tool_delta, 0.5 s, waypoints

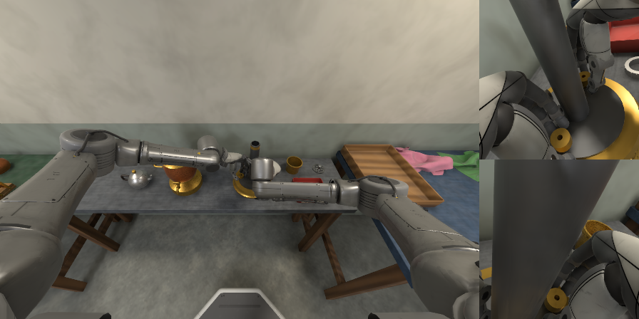R 116 630 499, -17 97 20, 77 0 64, 30, tips 15 27 134, 25 74 135, 6 74 135, -11 74 132. L 5 630 500, 17 96 -21, -77 0 -64, 30, tips 15 -28 134, 25 -74 135, 6 -73 135, -12 -74 131. Base. Head 0 46. Camera 685, 0 72 69, 100 0 0

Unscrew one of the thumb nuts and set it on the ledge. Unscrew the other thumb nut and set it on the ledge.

R501500500500501499490t501504501i500494500m500493500r500492500 L500499499501499499492t500497501i500505500m500506500r500505500 B500500500
